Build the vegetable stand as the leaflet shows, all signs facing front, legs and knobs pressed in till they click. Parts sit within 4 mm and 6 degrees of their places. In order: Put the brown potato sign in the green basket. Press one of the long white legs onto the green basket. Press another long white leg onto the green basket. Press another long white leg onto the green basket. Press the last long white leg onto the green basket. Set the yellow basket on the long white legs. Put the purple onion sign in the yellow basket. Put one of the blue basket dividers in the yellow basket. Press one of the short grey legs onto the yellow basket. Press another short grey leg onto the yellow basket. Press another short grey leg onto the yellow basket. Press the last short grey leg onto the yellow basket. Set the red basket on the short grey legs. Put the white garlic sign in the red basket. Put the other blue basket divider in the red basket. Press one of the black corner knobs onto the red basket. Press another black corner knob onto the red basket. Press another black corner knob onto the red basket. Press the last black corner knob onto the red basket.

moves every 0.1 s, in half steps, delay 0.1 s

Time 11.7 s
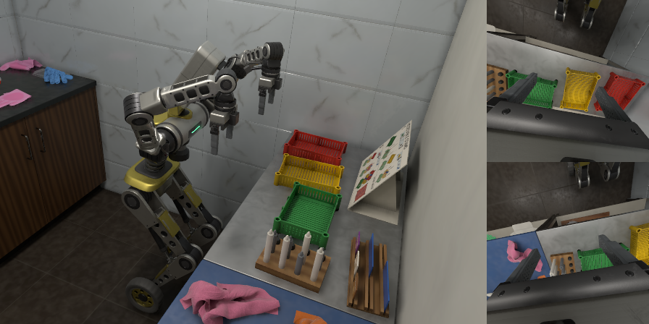C531 R498653531500600500535500594110e432627532 L536647598500600500535500594110e508626655

hold
R500496500 L500496500
R500488500e500488500 L500488500e500488500
R500478500e498476499 L500478500e501474503
R500468500e498466499 L500466500e501464503
R500458500e500460500 L500458500e499462497
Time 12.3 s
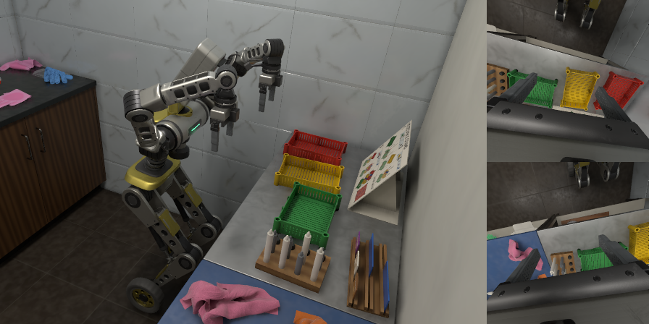C531 R498648531500600500535500594110e432623532 L536642599500600500535500594110e508622655

R500448500e503456503 L500450500e488458488
R500450500e503456503 L500450500e485456489
R500458500e500458500 L498456499e496458498
R500458500e500458500 L500458500e496458498
R500460500e500460500 L502462501e502460501
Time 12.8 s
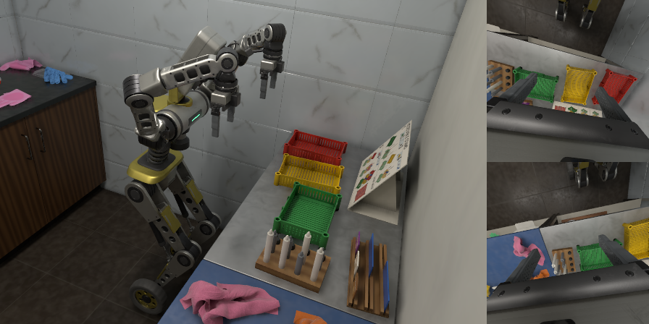C531 R498635531500600500535500594110e433611533 L536629599500600500535500594110e506610653

R500460500e500460500 L500460500e500460500
R500460500e500460500 L500460500e498458499
R500460500e500460500 L498458499e496458498
R500462500e498460499 L500462500e504460502
R500462500e498460499 L500462500e505462503
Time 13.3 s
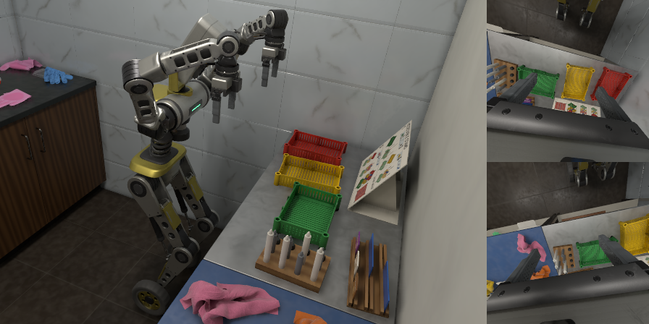C531 R498624531500600500535500594110e433599533 L536617598500600500535500594110e506599653

R500462500e498460499 L502462501e504462502
R500460500e500460500 L500460500e498460499
R500460500e500460500 L500460500e496460498
R500462500e500462500 L500462500e502460501
R500462500e500462500 L500462500e502462501
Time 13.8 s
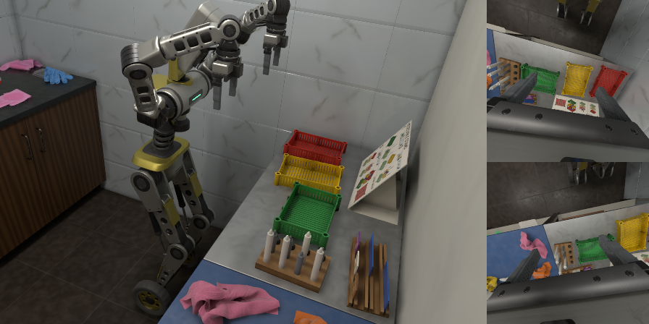C531 R498613531500600500535500594110e433588533 L536607599500600500535500594110e506588653

R500462500e501462498 L500462500e504462502
R500468500e497462497 L500468500e513464510
R500480500e495470496 L500480500e512468512
Le504484506
hold
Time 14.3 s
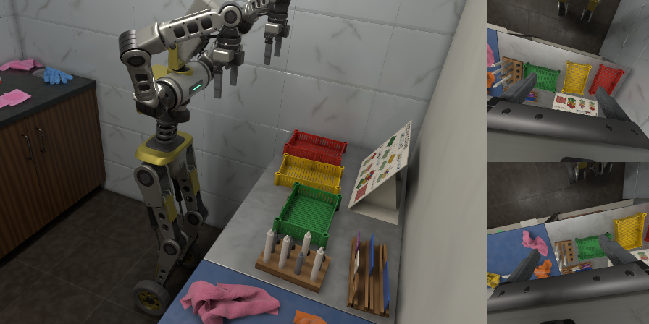C531 R498606531500600500535500594110e432580532 L536600599500600500535500594110e508579655

hold
hold
L500498500
L502500501500504500460
L512508517500536500460e523502526
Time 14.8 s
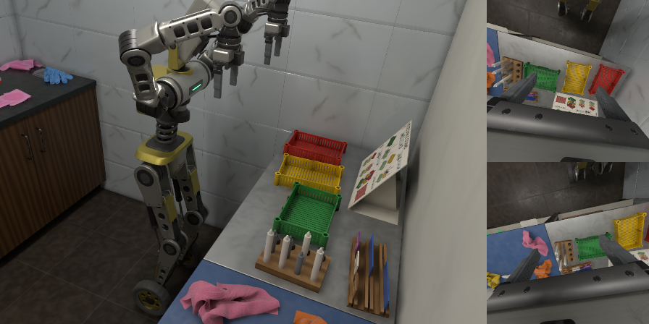C531 R498606531500600500535500594110e432580532 L536600599500600500536500593099e508580655

L524516538500574500461
L531520547500592500500
L531522547500596500500e532508554
L530522545500596500500e525508551
L530520545502594501500e527514547
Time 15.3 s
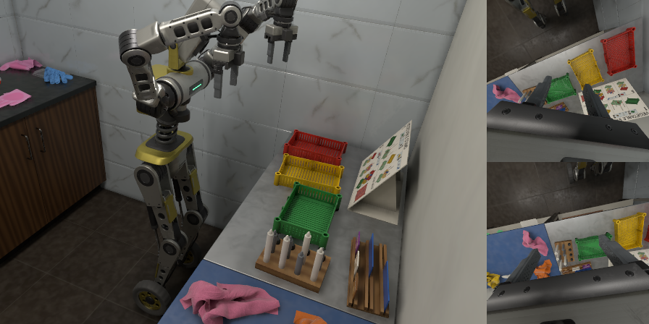C531 R498606531500600500535500594110e432580532 L544605610500600500593500537060e517581670

L531520547509594500500e528518535
L532522550516596499500e522516523
L532522550520596496500e511508523
L533520548521596492500e493494530
L535518549519594487500e490488541
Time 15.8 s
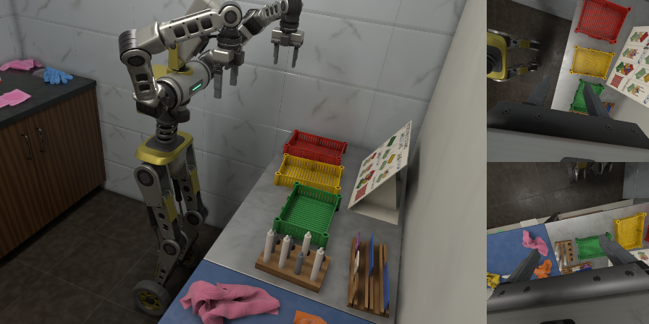C531 R498606531500600500535500594110e432580532 L553611624507599512586500449060e521584678

L536518547518594484500e487490556
L539520544515596481500e494502570
L538520542510596478500e504518583
L537518539506596477500e508532596
L535518538502596477500
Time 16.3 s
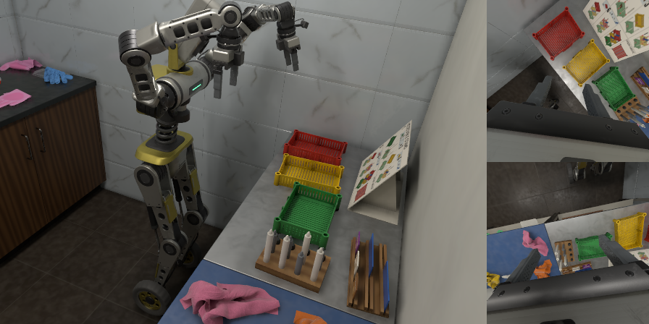C531 R498606531500600500535500594110e432580532 L563617636536593504513499401060e521587699

L534518536497594477500
L531518532495590478500
L519512520498558486500
L506504507500520496500
hold
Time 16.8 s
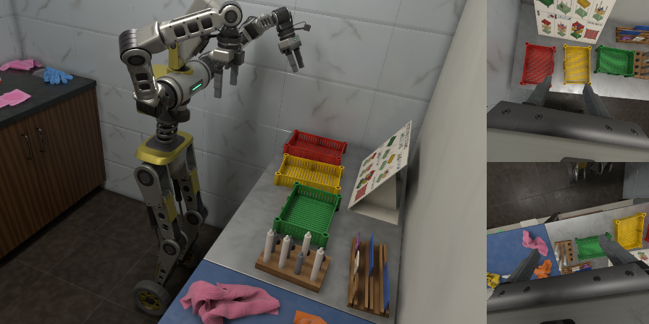C531 R498606531500600500535500594110e432580532 L570620643544587476452500412060e523601719

L499500497500500500500
hold
hold
R498500499
R495498496501504498500
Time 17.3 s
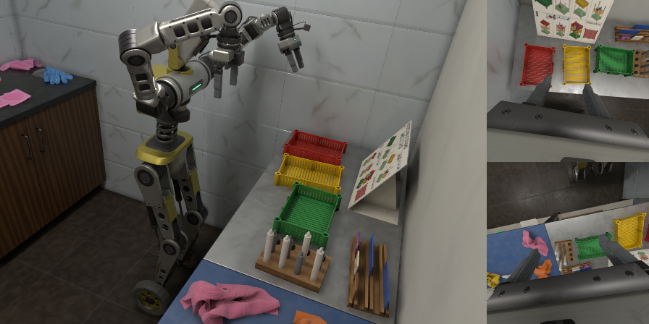C531 R498606531500600500535500594110e432580532 L569620642544586476452500412060e523601719

R491496491502510496500
R487496485501516494500
R482496481502522490500
R478494477503526488500
R472494474506530487500
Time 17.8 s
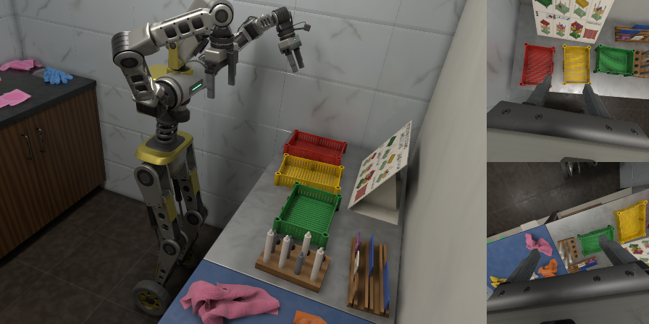C531 R494605526507600501550495586110e425582530 L569620642544587476452500412060e523601719

R469494472509536486500
R466496469509540484500
R465500466513542482500
R464504468517544482500e444534487
R466508469519546482500
